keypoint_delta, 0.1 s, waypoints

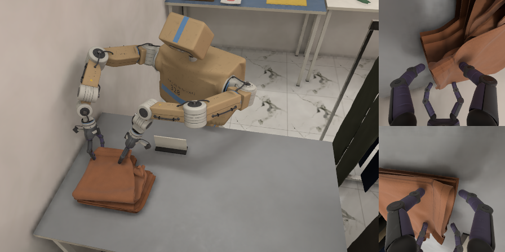R -481 1111 855, 6 96 -27, 18 26 95, 70, tips 0 -44 146, 0 43 147. L -353 1110 828, -51 85 -14, -18 -26 -95, 71, tips 0 44 146, 0 -43 146. Base. Camera 1177, -3 74 67, 100 4 0

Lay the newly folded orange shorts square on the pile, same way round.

R500500498499500499501500509t500499500i500501500 L499500500500500497502502506i500500500 B500500500
